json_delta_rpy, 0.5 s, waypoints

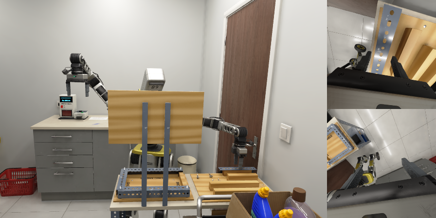R 344 -360 479, 0 0 -100, 0 -100 0, 110. L 174 612 72, 0 0 -100, 96 28 0, 57. Base. Camera 1503 411 631, -96 -20 -17, -21 98 3

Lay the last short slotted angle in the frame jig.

{"right": {"position": {"x": -0.6, "y": -0.7, "z": -0.2}}, "left": {"position": {"x": 0.0, "y": 0.0, "z": -30.0}, "rotation": {"roll": 0.1, "pitch": 0.0, "yaw": 0.0}}, "base": {"forward": 0.1, "left": 0.0, "turn_left": 0.0}}
